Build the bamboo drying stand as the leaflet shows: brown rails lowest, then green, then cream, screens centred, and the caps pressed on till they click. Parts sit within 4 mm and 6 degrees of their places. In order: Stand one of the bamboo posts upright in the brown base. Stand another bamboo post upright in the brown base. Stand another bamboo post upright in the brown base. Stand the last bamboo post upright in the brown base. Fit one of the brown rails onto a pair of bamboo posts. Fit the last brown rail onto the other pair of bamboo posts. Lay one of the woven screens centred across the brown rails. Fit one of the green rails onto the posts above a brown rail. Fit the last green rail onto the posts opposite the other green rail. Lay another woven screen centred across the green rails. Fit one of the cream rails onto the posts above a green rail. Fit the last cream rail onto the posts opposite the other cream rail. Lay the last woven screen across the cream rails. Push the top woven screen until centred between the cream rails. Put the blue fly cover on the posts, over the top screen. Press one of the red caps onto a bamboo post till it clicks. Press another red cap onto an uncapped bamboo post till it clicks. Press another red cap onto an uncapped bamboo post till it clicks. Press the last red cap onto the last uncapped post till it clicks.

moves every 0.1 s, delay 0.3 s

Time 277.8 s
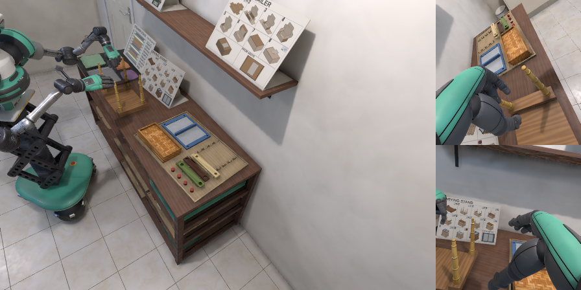C547 R372702528504577564580459544096t515488623i521606624m504606625r487607622l472604602e300710427 L362721606498600498425500566026t515482624i515425625m506457574r490460566l479461559e280724636

B529431523
B530429523
B531428523
B531428524
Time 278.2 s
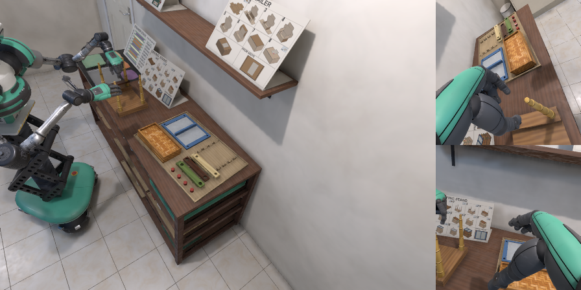C547 R386702510500577564577459549096t515488623i521606624m504606625r487607622l472604602e321710406 L371721588498600498421500561026t515482624i515425625m506457574r490460566l479461559e288724613

B531427524
B531427524
B531426524
B532426524
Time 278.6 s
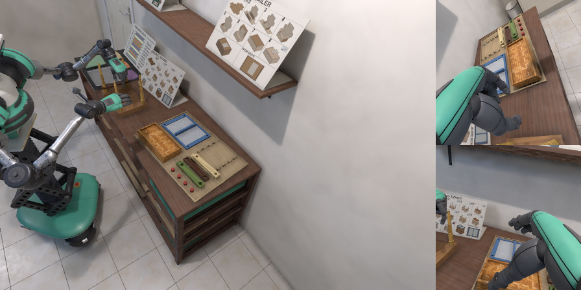C547 R403702492495577564573459554096t515488623i521606624m504606625r487607622l472604602e345710384 L383721569498600498417500556026t515482624i515425625m506457574r490460566l479461559e298724588

B532426524
B531427524
B531427524
B531428524
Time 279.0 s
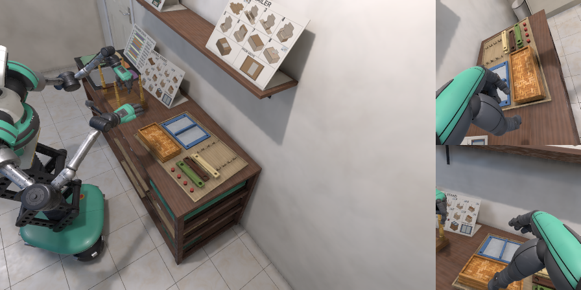C547 R421702475491577563569459559096t515488623i521606624m504606625r487607622l472604602e371710363 L396720550498600497413500550026t515482624i515425625m506457574r490460566l479461559e310724563

B530429524
B529430523
B529431522
B529433522
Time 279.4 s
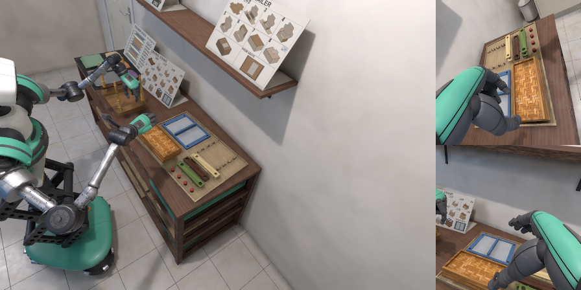C547 R438702461487577563566459563096t515488623i521606624m504606625r487607622l472604602e398710344 L408721534498600497410500545026t515482624i515425625m506457574r490460566l479461559e324724540

B528435521
B527437521
B525439520
B524442519
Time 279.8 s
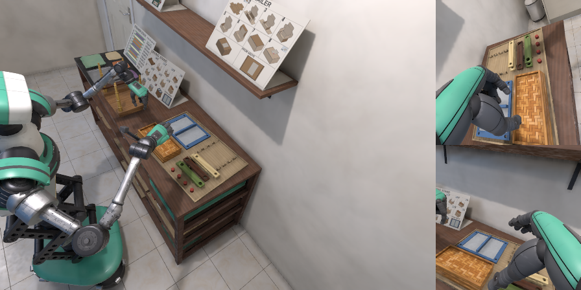C547 R460702446482577562561459568096t515488623i521606624m504606625r487607622l472604602e425710328 L425721517499600497407500538026t515482624i515425625m506457574r490460566l479461559e338724519

B523444518
B523447518
B521449517
B520453515
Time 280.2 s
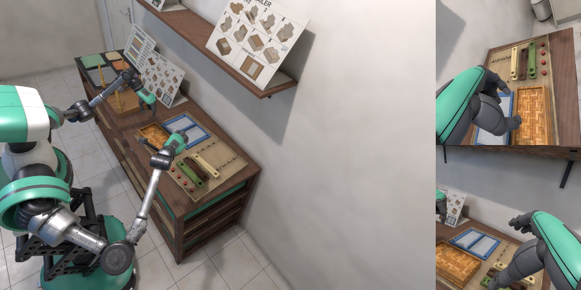C547 R477702435479577561557459571096t515488623i521606624m504606625r487607622l472604602e449710315 L438721504499600497405500533026t515482624i515425625m506457574r490460566l479461559e352724500

B518456514
B517459513
B515462512
B514466511
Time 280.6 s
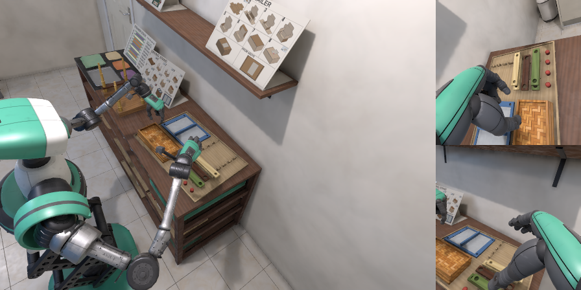C547 R490702428476577560554459574096t515488623i521606624m504606625r487607622l472604602e470710306 L449721495499600497404500529026t515482624i515425625m506457574r490460566l479461559e364724486

B513470510
B511473509
B509477508
B508481506
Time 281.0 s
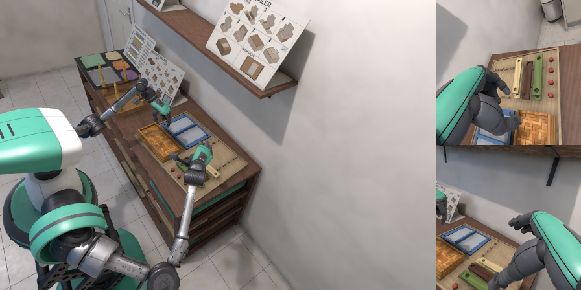C547 R503702421474577559551459576096t515488623i521606624m504606625r487607622l472604602e486710299 L459721487499600497403500525026t515482624i515425625m506457574r490460566l479461559e374724476

B506486505
B504489503
B503493502
hold
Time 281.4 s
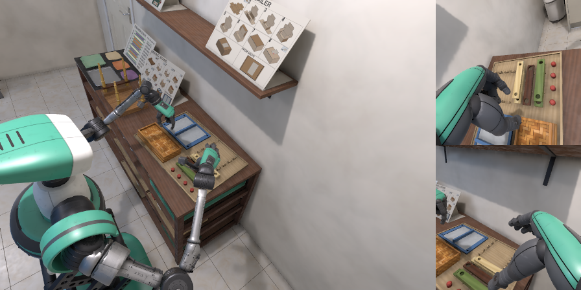C547 R509702418473577558550459577096t515488623i521606624m504606625r487607622l472604602e497710296 L464721483499600497403500523026t515482624i515425625m506457574r490460566l479461559e380724469

hold
hold
hold
hold
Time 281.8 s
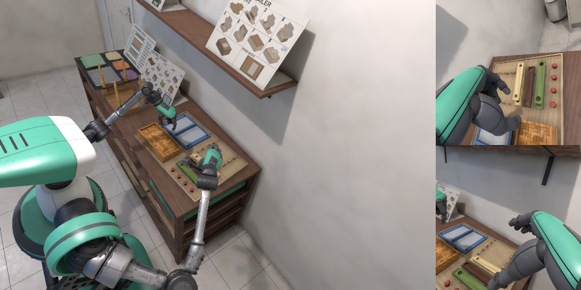C547 R512702417473577558549459577096t515488623i521606624m504606625r487607622l472604602e500710295 L466721482499600497403500522026t515482624i515425625m506457574r490460566l479461559e382724467

hold
hold
hold
hold
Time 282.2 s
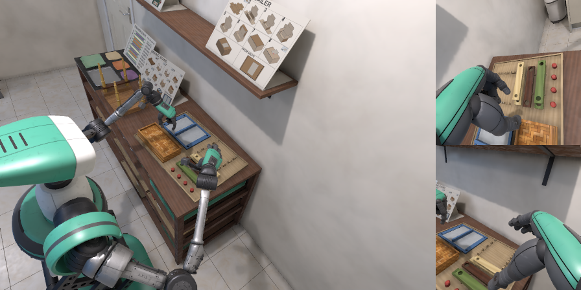C547 R512702418473577558549459577096t515488623i521606624m504606625r487607622l472604602e500710295 L466721482499600497403500522026t515482624i515425625m506457574r490460566l479461559e382724467

L505500499500497500500t500497500i500503500
L511499497500493500500t501493499i501507499m500500498r500500499l500500499
L519499496500489500500t500498500i500502500m500499500r500499500l501500500
L524500495501485500500t500501500i500499500r500500501l500500501
L527503494501483500500r500500501
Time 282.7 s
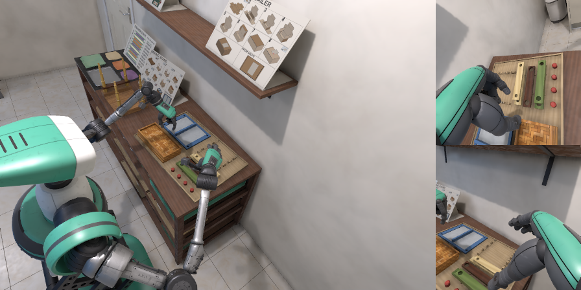C547 R511702418473577558549459577096t515488623i521606624m504606625r487607622l472604602e500710295 L466721482499600497402500521026t515481624i515425625m506457574r490460566l479461559e382724467

L528506494501482499500m500500501
L529511493500482499500
L529516493500481500500
L529522494501482500500
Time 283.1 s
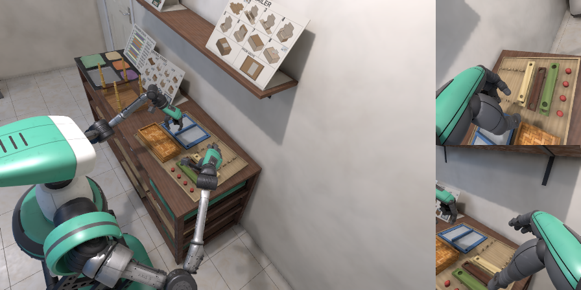C547 R512702418473577558549459577096t515488623i521606624m504606625r487607622l472604602e500710295 L474721481499600497400499505023t515479624i515427625m506456574r490460566l479461560e388724466

L529529494501482500500
L528537494501482499500
L527542494501483499500
L525546494501485500500
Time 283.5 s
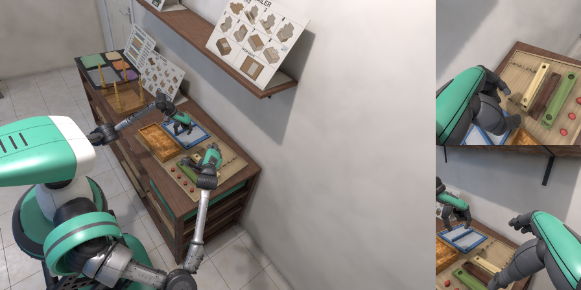C547 R512702418473577558549459577096t515488623i521606624m504606625r487607622l472604602e500710295 L486726478499600497402499479024t515480624i515426625m506456574r490460566l478461560e394725463

L522548495500486500500
L521549496500486500500
L520549496501487500500
L520549495501488499500
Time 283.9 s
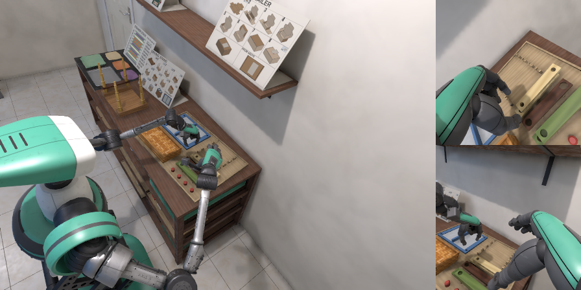C547 R512702418473577558549459577096t515488623i521606624m504606625r487607622l472604602e500710295 L499744476500600499411499454024t515480624i515426625m506456574r490460566l478461560e399730457

L518547496501488499500
L514538497501490500500
L510526497500493500500
L505513499
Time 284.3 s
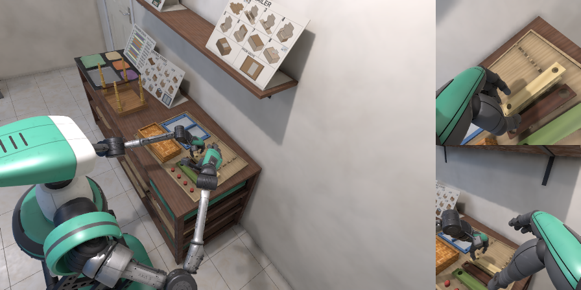C547 R512702418473577558549459577096t515488623i521606624m504606625r487607622l472604602e500710295 L507763474500600499421500438024t515480624i515426625m506456574r490460566l478461560e405735449

L501505500
hold
hold
hold
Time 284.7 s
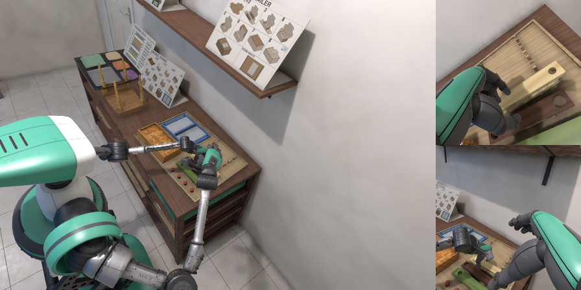C547 R512702418473577558549459577096t515488623i521606624m504606625r487607622l472604602e500710295 L512775473500600499428500431024t515480624i515426625m506456574r490460566l478461560e409736444

hold
L496505500
L491511500
L487520500501501500500
L487526500
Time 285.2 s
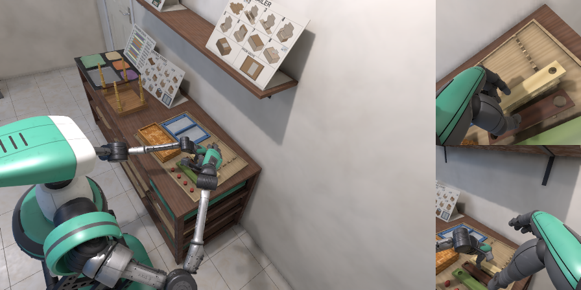C547 R512702418473577558549459577096t515488623i521606624m504606625r487607622l472604602e500710295 L512775473500600500428500431024t515480624i515426625m506456574r490460566l478461560e409736444

L490529500
L496526500
L499520500
L500514500
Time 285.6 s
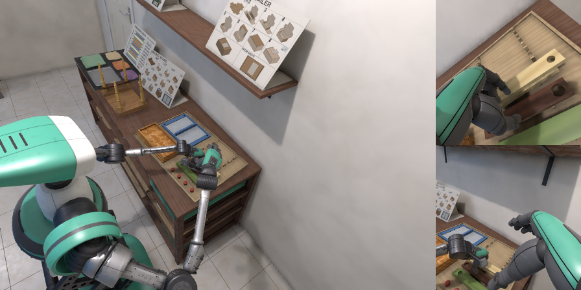C547 R512702418473577558549459577096t515488623i521606624m504606625r487607622l472604602e500710295 L508781473500600500427500431024t515480624i515426625m506456574r490460566l478461560e404740444

L500508500
hold
hold
Lt500497500i500502500
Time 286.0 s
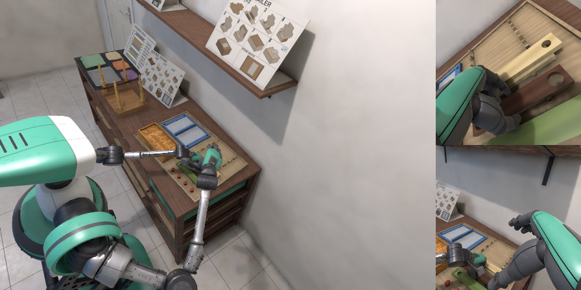C547 R512702418473577558549459577096t515488623i521606624m504606625r487607622l472604602e500710295 L506791474500600500427500431024t515480624i515427625m506456574r490460566l478461560e403741443

Lt500495500i500504500
hold
Lt500496500i500504500
Lt500498500i500502500l501500499
Lt501493499i501507499m500500498r500500498l501500498
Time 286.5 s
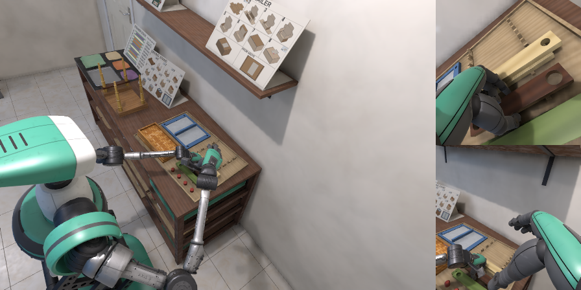C547 R512702418473577558549459577096t515488623i521606624m504606625r487607622l472604602e500710295 L507792473500600500427501431022t515479624i515427625m506456574r490460566l478461560e403742442

Lt501488497i501512497m500500497r500500497l501500497
Li501512497m500500497
Lt501486497i501513497m500500497r500500497l501500497
Lm500500497r500500497
Lm500500497l500500498
Lm500500497r500500497l500500498
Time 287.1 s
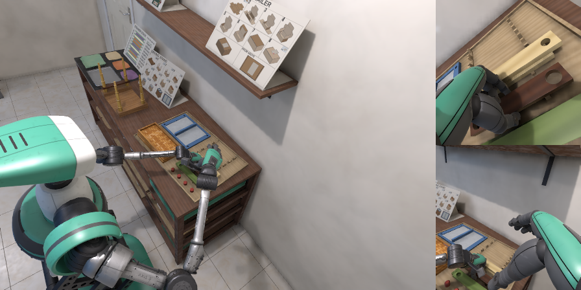C547 R512702418473577558549459577096t515488623i521606624m504606625r487607622l472604602e500710295 L507792474500600500427500431018t515476624i515430625m506456572r490460564l479461558e403742442

hold
L500498500i502513497m500500497r500499497l500499498
L500491500
L499481500t500487497m500500497r500499498l500499498
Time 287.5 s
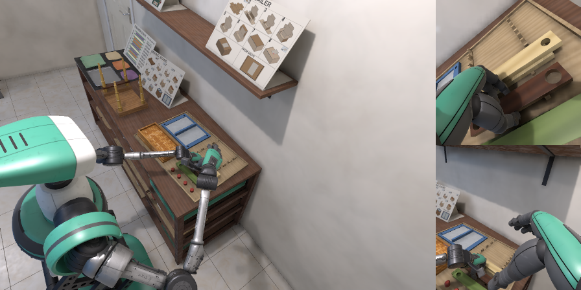C547 R512702418473577558549459577096t515488623i521606624m504606625r487607622l472604602e500710295 L507792474500600500427500431018t515476624i515430625m506456568r490460560l479461554e403742442

L499466500500501500500e499493510
L498455499500502501500e499490513
L496447497500506501500t501487497m500499499r499499499l500499499
L493446495500510500500
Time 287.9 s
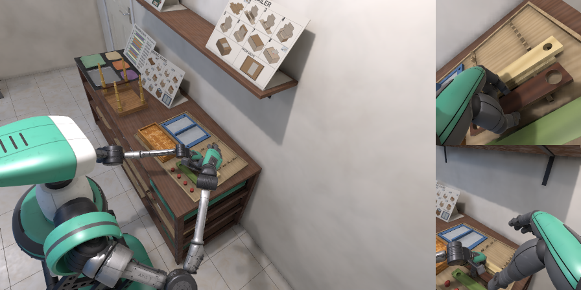C547 R512702418473577558549459577096t515488623i521606624m504606625r487607622l472604602e500710295 L506787473500600500427501431018t515476624i515430625m506456564r490459558l479460552e403741443

L492444495500513500500
L490445495499514501500r500498499
L490445494499515501500
L490445493500515500500
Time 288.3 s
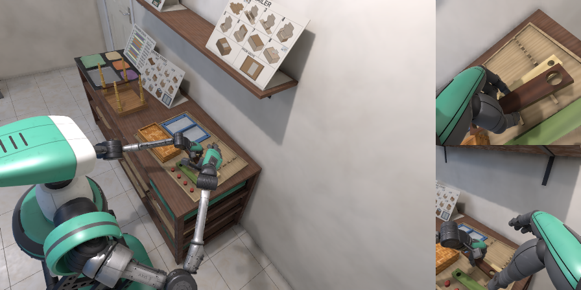C547 R512702418473577558549459577096t515488623i521606624m504606625r487607622l472604602e500710295 L505766472500600501421501439018t515476624i515430625m506455563r490458557l478459551e401738449

L489446493500517500500
L488449492499518500500
L487456492499519501500
L487463492500519501500
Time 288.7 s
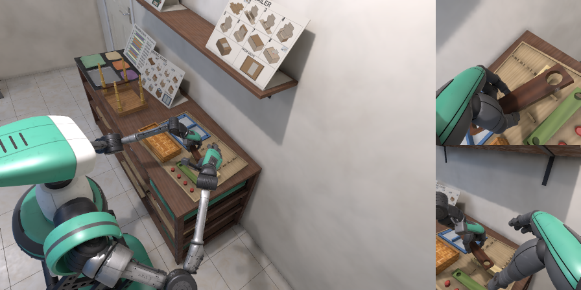C547 R512702418473577558549459577096t515488623i521606624m504606625r487607622l472604602e500710295 L501744470500600501410500456018t515476624i515430625m506455563r490457556l478459551e401732454

L487472492500519500500
L487479492499520500500
L487487492499520500500
L487492492499519500500
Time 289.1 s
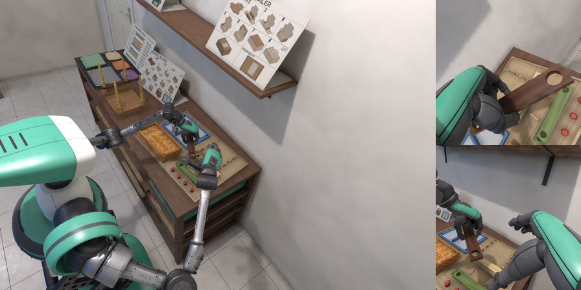C547 R512702418473577558549459577096t515488623i521606624m504606625r487607622l472604602e500710295 L496727466500600500402500481018t515476624i515430625m506455563r490457556l478459551e401726458

L487497492499519500500
L487499492499519501500
L488500492500519501500
L488499492500519500500
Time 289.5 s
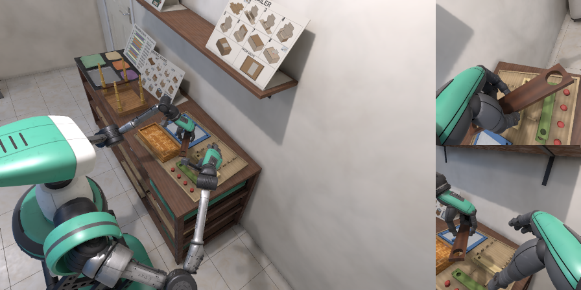C547 R512702418473577558549459577096t515488623i521606624m504606625r487607622l472604602e500710295 L491722463500600500400500506018t515476624i515430625m506455563r490457556l478459551e400725460

L487499492499519500500
L487500492499518500500
L488500492499518501500
L488499492499518500500
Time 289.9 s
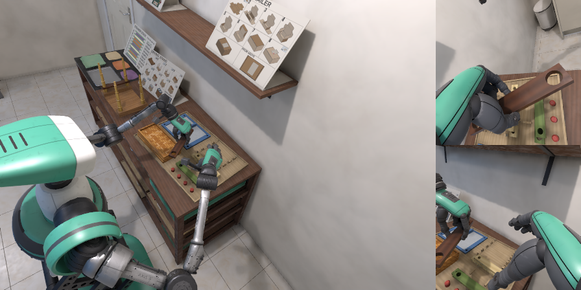C547 R512702418473577558549459577096t515488623i521606624m504606625r487607622l472604602e500710295 L485722459499600500407500536018t515476624i515430625m506455563r490457556l478459551e398725461

L490499494500515500500e498496503
L493500496500510500500e497495505
L496499498500505501500e498496504
L499500499
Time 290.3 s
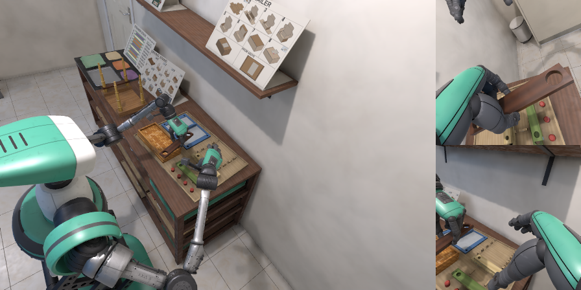C547 R512702418473577558549459577096t515488623i521606624m504606625r487607622l472604602e500710295 L481722456499600499419500558018t515476624i515430625m506455563r490457556l478459551e398725462

hold
hold
hold
B500502500
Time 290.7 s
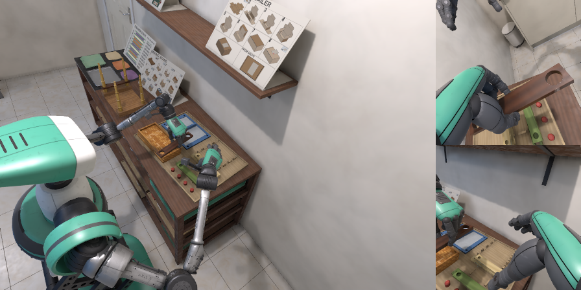C547 R512702418473577558549459577096t515488623i521606624m504606625r487607622l472604602e500710295 L479722455498600499423499564018t515476624i515430625m506455563r490457556l478459551e397723463

B499506499
B499510498
B498515497
Lt502487497 B498519497
B497524496
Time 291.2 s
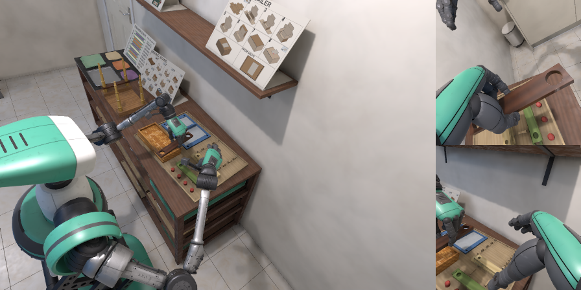C547 R511702418473577558549459577096t515488623i521606624m504606625r487607622l472604602e499710295 L479722455498600499423499564018t515476624i515430625m506455563r490457556l478459551e396723464

B497528496
B496532495
B496535495
B496539494
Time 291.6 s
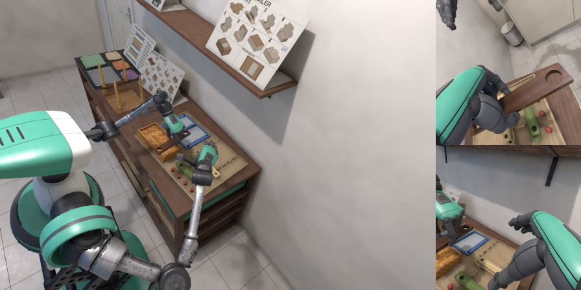C547 R508702422473577558550459577096t515488623i521606624m504606625r487607622l472604602e494710300 L476722460498600499423499564018t515476624i515430625m506455563r490457556l478459551e392723469

B496543493
B495547492
B495550492
B494553492
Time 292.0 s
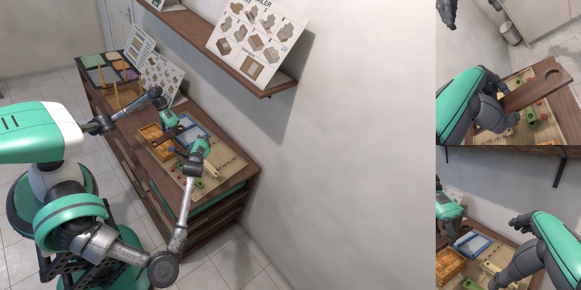C547 R500702431474577559551459576096t515488623i521606624m504606625r487607622l472604602e483710309 L468722469498600499424499565018t515476624i515430625m506455563r490457556l478459551e385723480

B494555491
B494557491
B494559490
B493562490
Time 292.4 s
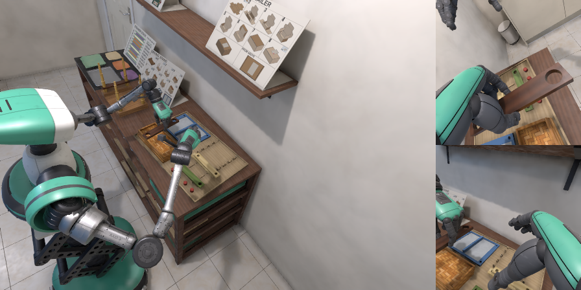C547 R487702445475577559553459575096t515488623i521606624m504606625r487607622l472604602e469710323 L457722484498600499426499567018t515476624i515430625m506455563r490457556l478459551e375723496

B493563490
B493564490
B493565490
B493566490
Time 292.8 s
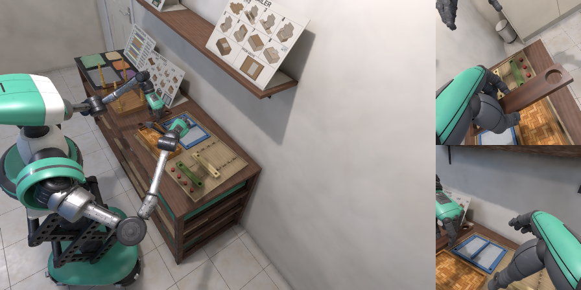C547 R476702459477577560555459573096t515488623i521606624m504606625r487607622l472604602e453710340 L446722499498600499428499569018t515476624i515430625m506455563r490457556l478459551e363723515

B494566490
B494566489
B493565489
B493564490
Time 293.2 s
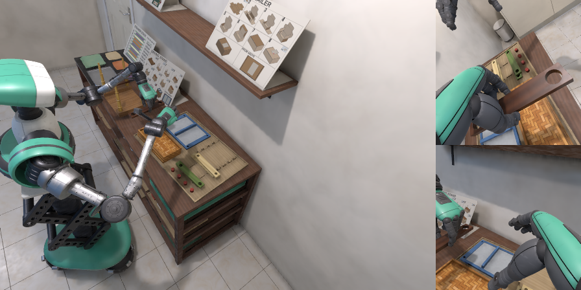C547 R459702480479577561557459572096t515488623i521606624m504606625r487607622l472604602e435710359 L431722520498600499430499571018t515476624i515430625m506455563r490457556l478459551e350723537

B493564490
B493563490
B493561490
B494559491
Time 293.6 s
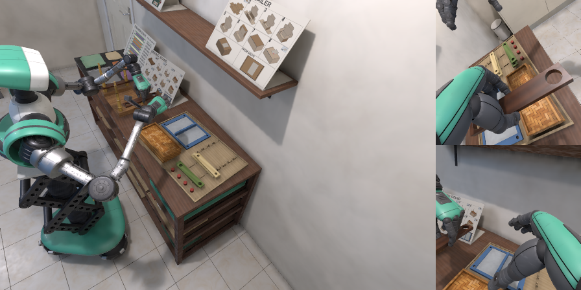C547 R446702499481577561559459570096t515488623i521606624m504606625r487607622l472604602e418710378 L419722540498600499432499573018t515476624i515430625m506455563r490457556l478459551e338723559

B494557491
B494554491
B495551492
B495549492
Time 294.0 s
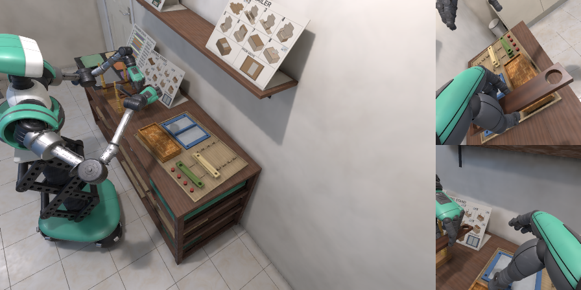C547 R433702517483577562561459568096t515488623i521606624m504606625r487607622l472604602e402710397 L408722559498600499434500575018t515476624i515430625m506455563r490457556l478459551e328723580

B495546493
B495542493
B496539494
L500499498 B496535494
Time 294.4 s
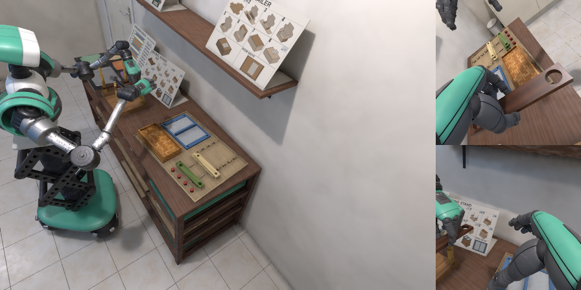C547 R424702530484577562562459567096t515488623i521606624m504606625r487607622l472604602e389710413 L400722573498600499436500577018t515476624i515430625m506455563r490457556l478459551e319723598

B497531495
B497527496
B498523497
B498518497
